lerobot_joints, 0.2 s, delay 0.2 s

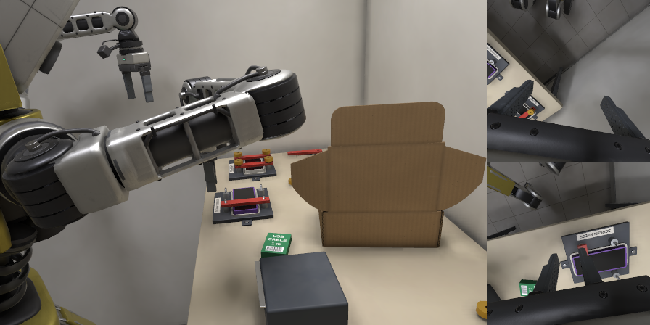R joints 103 28 -96 110 -79 87 -61, 381 -66 101, 0 0 -100, 62 79 0, 32. L joints -24 133 41 98 130 -93 33, 399 285 272, 0 0 -100, 0 100 0, 110. Torso joints 361. Base. Camera -22 -695 423, 58 73 -35, 76 -65 -9
{"right_j1.pos": 103.0, "right_j2.pos": 28.4, "right_j3.pos": -95.9, "right_j4.pos": 110.2, "right_j5.pos": -79.4, "right_j6.pos": 86.7, "right_j7.pos": -61.0, "right_grip.pos": 29, "left_j1.pos": -24.0, "left_j2.pos": 133.4, "left_j3.pos": 41.4, "left_j4.pos": 97.8, "left_j5.pos": 129.8, "left_j6.pos": -92.7, "left_j7.pos": 33.4, "left_grip.pos": 100, "t1.pos": 361.0, "forward.pos": 0.0, "left.pos": 0.0, "turn_left.pos": 0.0}

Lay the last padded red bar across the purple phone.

{"right_j1.pos": 106.1, "right_j2.pos": 22.7, "right_j3.pos": -93.4, "right_j4.pos": 124.7, "right_j5.pos": -76.0, "right_j6.pos": 84.2, "right_j7.pos": -41.0, "right_grip.pos": 29, "left_j1.pos": -24.0, "left_j2.pos": 133.3, "left_j3.pos": 41.4, "left_j4.pos": 98.0, "left_j5.pos": 129.7, "left_j6.pos": -92.6, "left_j7.pos": 33.5, "left_grip.pos": 100, "t1.pos": 362.0, "forward.pos": -0.1, "left.pos": 0.0, "turn_left.pos": 0.0}
